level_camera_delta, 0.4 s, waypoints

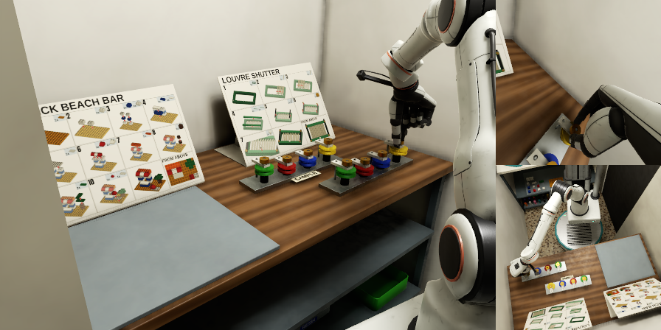R 466 419 1120, 1 100 1, 66 -2 75, 9, tips 18 44 177, 23 86 178, 9 63 98, -14 60 88, -31 57 80. Base. Camera 1330, 0 41 91, 100 1 0

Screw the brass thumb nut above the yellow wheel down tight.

R500500500500500500507t503495500i499505500m500500500r500500500l501500500 B500500500
